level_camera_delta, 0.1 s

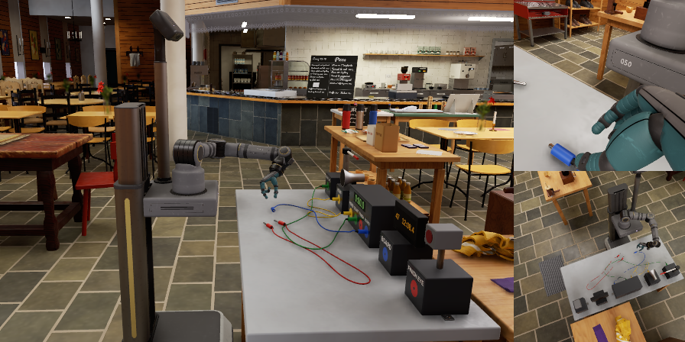R 66 531 1787, 18 82 -55, -95 0 -31, 15, tips 12 20 105, 13 59 105, 5 36 63. Base. Camera 588, 0 23 97, 100 -2 0

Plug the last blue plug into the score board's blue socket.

R508531477500500500499t500500499i500500500m500500500 B500500500
